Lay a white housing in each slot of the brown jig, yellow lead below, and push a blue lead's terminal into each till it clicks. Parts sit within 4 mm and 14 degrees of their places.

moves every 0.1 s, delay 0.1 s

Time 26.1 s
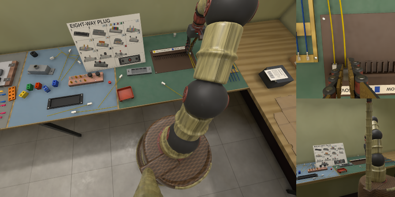C565 R572672419500600499402500482009e550551330

hold
hold
hold
hold
R499498498
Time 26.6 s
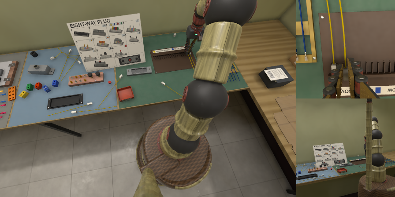C565 R572673419500600500402500482009e550552331

hold
hold
hold
R500503499
R500508499
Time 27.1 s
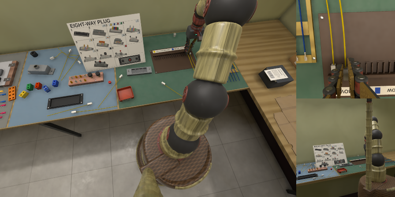C565 R571673419500600500402500482009e549551331

R499510499
R499508499
R499506499
R500505499
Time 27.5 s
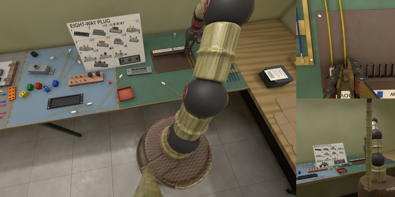C565 R571678419500600500402500482009e550553332

R500503499
hold
hold
R500498499500500500507
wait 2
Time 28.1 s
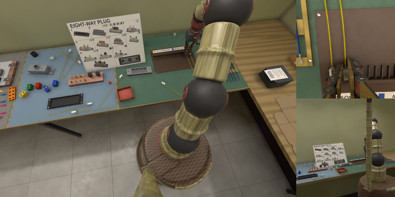C565 R571679419500600500402500482009e550554333

hold
hold
R499499498
hold
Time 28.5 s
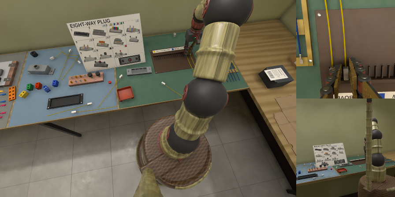C565 R572679419500600500402500482016e550554333

hold
hold
hold
R500497499
R500489498500499500500
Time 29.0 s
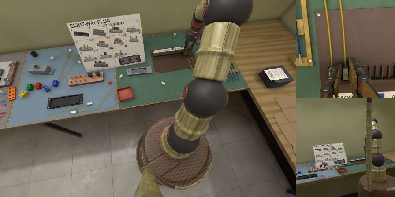C565 R571679419500600500402500482016e550554333

R499478498500497500512
R497464496501495500500
R494455492501494500500
R487456481500492500500
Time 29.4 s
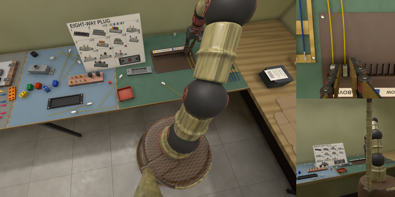C565 R571672418500600500402500478016e549551329

R479466468499489500500
R473481459499488500500
R470491455500488500500
R468498453500489500500
